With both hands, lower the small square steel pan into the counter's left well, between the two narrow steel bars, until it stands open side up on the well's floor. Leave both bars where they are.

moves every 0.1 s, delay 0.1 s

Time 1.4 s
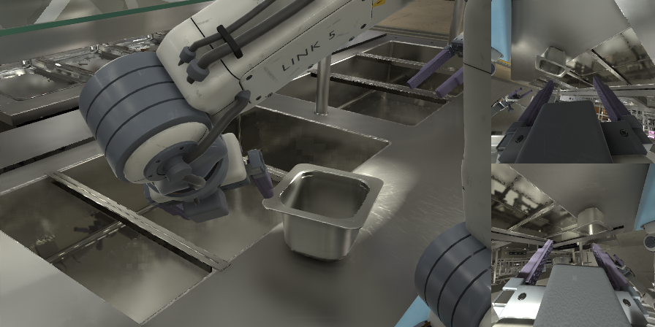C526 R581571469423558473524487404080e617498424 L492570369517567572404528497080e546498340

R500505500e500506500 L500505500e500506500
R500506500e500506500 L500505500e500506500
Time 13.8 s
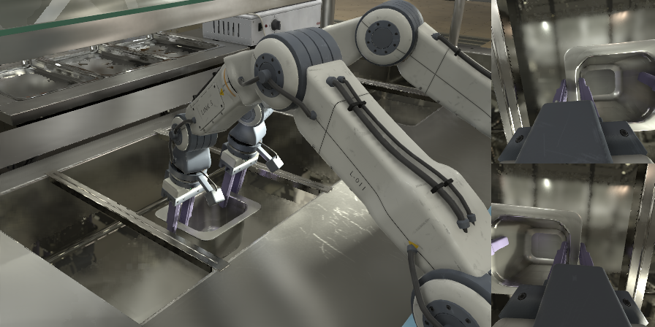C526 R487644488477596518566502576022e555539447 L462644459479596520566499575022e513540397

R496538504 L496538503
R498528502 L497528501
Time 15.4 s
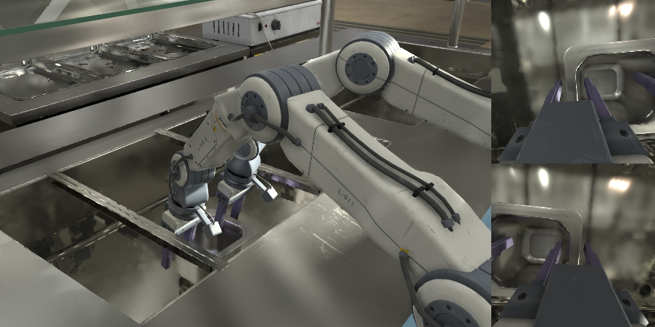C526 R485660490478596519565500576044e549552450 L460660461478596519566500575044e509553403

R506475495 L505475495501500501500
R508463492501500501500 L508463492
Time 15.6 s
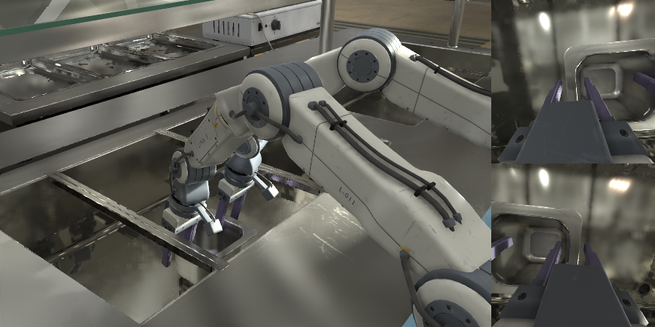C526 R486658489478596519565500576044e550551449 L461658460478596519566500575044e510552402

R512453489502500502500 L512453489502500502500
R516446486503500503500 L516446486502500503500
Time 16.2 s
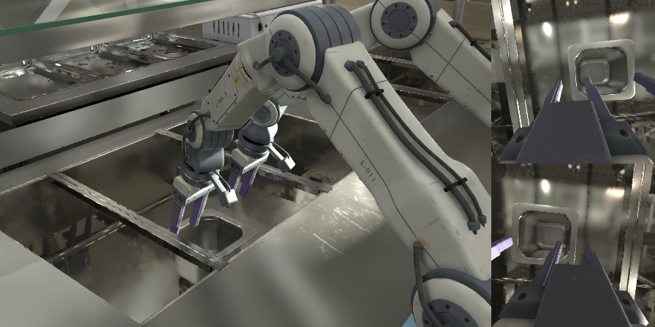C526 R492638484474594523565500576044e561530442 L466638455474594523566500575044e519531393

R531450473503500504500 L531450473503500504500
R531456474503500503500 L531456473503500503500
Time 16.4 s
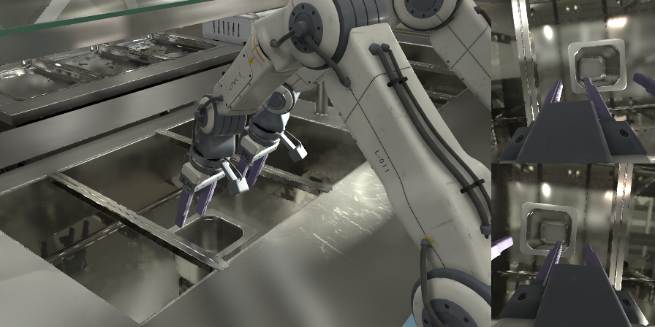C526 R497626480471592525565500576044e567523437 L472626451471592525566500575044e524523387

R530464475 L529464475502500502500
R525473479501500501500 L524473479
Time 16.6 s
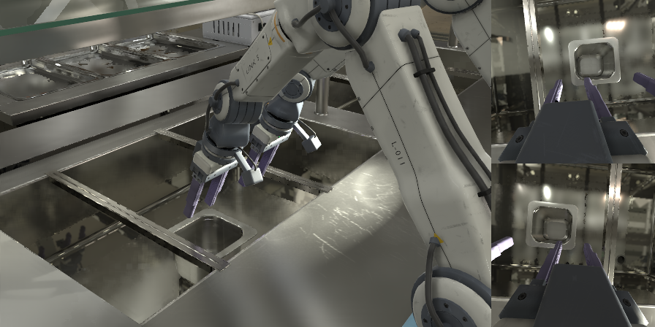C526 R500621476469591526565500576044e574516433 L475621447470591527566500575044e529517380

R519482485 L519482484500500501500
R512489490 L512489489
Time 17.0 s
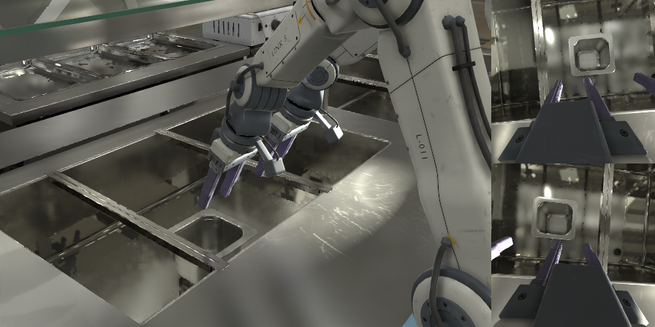C526 R509611470468590528565500576044e583510427 L483612440468590528566500575044e536511372

R501499499
L500500500
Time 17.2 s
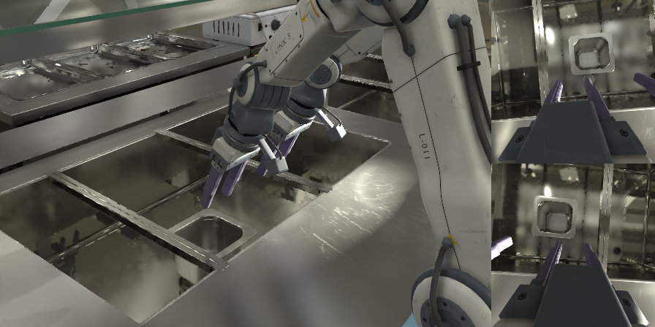C526 R509611469468591528565500576044e584510427 L484611440468590528566500575044e537510372

hold
hold
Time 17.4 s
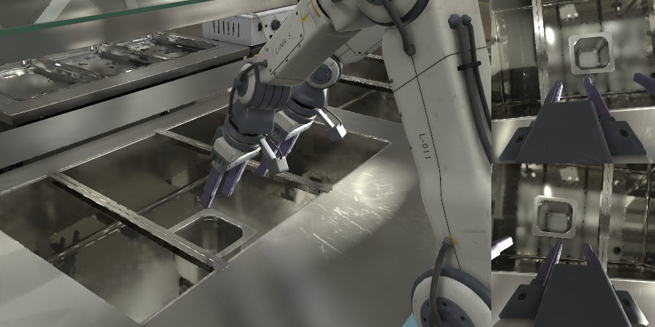C526 R509611469468591528565500576044e584510427 L484611440468591528566500575044e537510372

hold
hold
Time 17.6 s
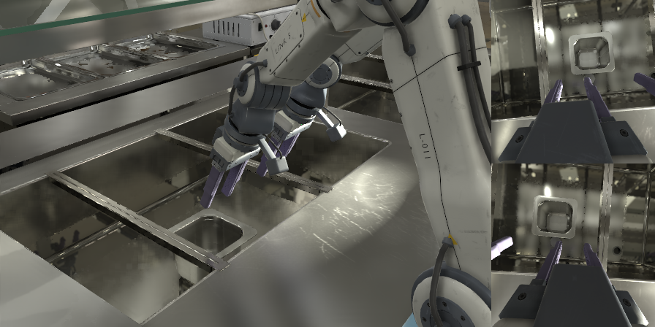C526 R509611469468591528565500576044e584510427 L484611440468591528566500575044e537510372

hold
hold
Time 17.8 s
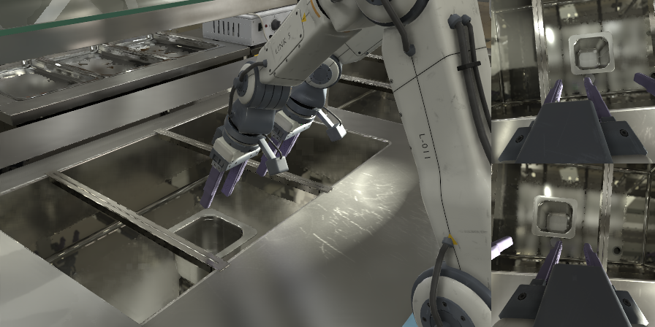C526 R509611469468591528565500576044e584510427 L484611440468591528566500575044e537510372

hold
hold
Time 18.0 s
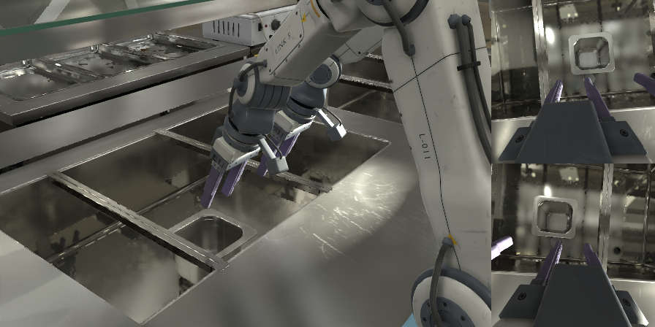C526 R509611469468591528565500576044e584510427 L484611440468591528566500575044e537510372

done
